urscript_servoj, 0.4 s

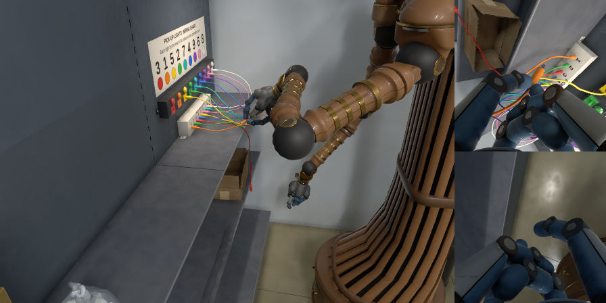R joints 90 28 -135 62 11 -31 -108, 442 -324 381, 30 -2 -95, -82 50 -27, 0, tips 0 28 136, 20 1 179, 0 -24 92, -20 0 178. L joints 45 73 -97 138 30 -85 -22, 623 40 1085, 67 -22 -71, 38 92 8, 0, tips 0 -28 136, 10 0 178, 0 24 92, -10 0 178. Torso joints 398. Base. Camera 379 1309 1641, 23 -85 -48, -97 -23 -5
servoj([1.5632, 0.4963, -2.3532, 1.0904, 0.1880, -0.5457, -1.8811]) # right
rq_move(255) # right
set_thumb([0.000, 0.028, 0.136]) # right
set_index([0.020, 0.001, 0.179]) # right
set_middle([0.000, -0.024, 0.092]) # right
set_ring([-0.020, 0.000, 0.178]) # right
servoj([0.7850, 1.2801, -1.6954, 2.4088, 0.5262, -1.4844, -0.3910]) # left
rq_move(255) # left
set_thumb([0.000, -0.028, 0.136]) # left
set_index([0.010, 0.000, 0.178]) # left
set_middle([0.000, 0.024, 0.092]) # left
set_ring([-0.010, 0.000, 0.178]) # left
set_torso([0.398])
set_base([0.000, 0.000, 0.0000])

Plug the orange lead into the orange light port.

set_thumb([0.000, 0.035, 0.122]) # right
set_index([0.020, 0.000, 0.179]) # right
set_middle([0.000, -0.023, 0.105]) # right
servoj([0.7820, 1.4368, -1.6515, 2.4044, 0.6597, -1.4064, -0.6270]) # left
set_thumb([0.000, -0.034, 0.122]) # left
set_index([-0.005, 0.000, 0.169]) # left
set_middle([0.000, 0.023, 0.104]) # left
set_ring([0.005, 0.000, 0.169]) # left
set_base([0.000, 0.000, 0.0001])
